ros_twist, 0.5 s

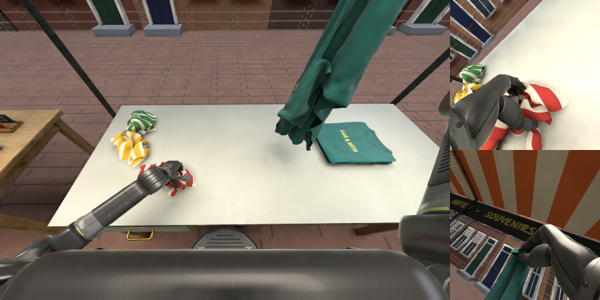R 463 -284 1680, 79 55 -26, 22 15 96, 0, tips 14 40 125, 21 52 126, 4 54 127, -13 47 122, -27 49 109. L 375 215 823, 0 0 -100, -100 0 0, 70, tips 15 -3 125, 21 -89 126, 4 -88 125, -12 -88 122, -27 -83 111. Base. Head 0 54. Camera 65 -1 1464, 59 0 -81, 0 -100 0

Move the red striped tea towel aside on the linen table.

right_twist: {linear: {x: 0.000, y: 0.000, z: 0.000}, angular: {x: 0.00, y: 0.00, z: 0.00}}
right_gripper: {position: 0.000}
right_thumb: {thumb_x: 0.000, thumb_y: 0.000, thumb_z: 0.000}
right_index: {index_x: 0.000, index_y: 0.000, index_z: 0.000}
right_middle: {middle_x: 0.000, middle_y: 0.000, middle_z: 0.000}
right_ring: {ring_x: 0.000, ring_y: 0.000, ring_z: 0.000}
right_little: {little_x: 0.000, little_y: 0.000, little_z: 0.000}
left_twist: {linear: {x: 0.000, y: 0.000, z: 0.000}, angular: {x: 0.00, y: 0.00, z: 0.00}}
left_gripper: {position: 0.055}
left_thumb: {thumb_x: 0.000, thumb_y: -0.011, thumb_z: 0.000}
left_index: {index_x: 0.000, index_y: 0.012, index_z: 0.000}
left_middle: {middle_x: 0.000, middle_y: 0.015, middle_z: 0.000}
left_ring: {ring_x: 0.000, ring_y: 0.015, ring_z: 0.000}
left_little: {little_x: 0.000, little_y: -0.009, little_z: 0.000}
cmd_vel: {linear: {x: 0.000, y: 0.000}, angular: {z: 0.000}}
head: {pan: 0.00, tilt: 0.00}
